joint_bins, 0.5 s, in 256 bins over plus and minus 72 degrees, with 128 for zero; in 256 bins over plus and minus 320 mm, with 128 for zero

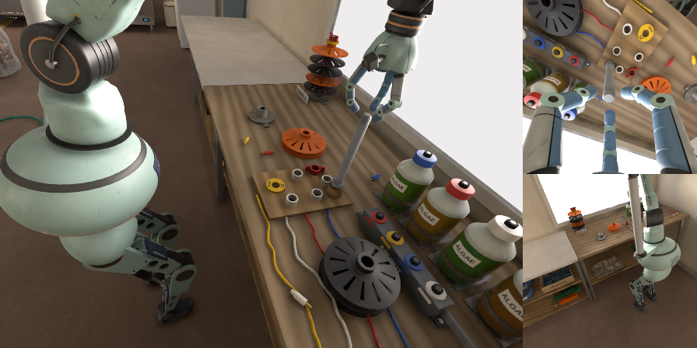R joints 34 31 71 4 72 -110, 480 -323 1081, 0 0 -100, 27 96 0, 40, tips 0 -31 146, 23 13 146, -23 13 146. Torso joints 282. Base. Camera -1 -616 1324, 44 59 -67, 85 -52 10

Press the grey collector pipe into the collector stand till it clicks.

127 135 138 128 111 127 70 128 128 128 128 128 128 128 128 128 128 128 128 128
